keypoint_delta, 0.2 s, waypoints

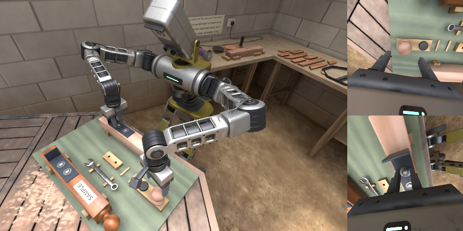R -253 613 626, 0 100 0, 69 0 73, 26. L -37 571 295, 0 100 0, -66 0 75, 74. Base. Camera 726, 2 66 75, 100 -3 0

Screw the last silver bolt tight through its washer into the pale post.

R500500500520499489481499511 L500500500 B500500500
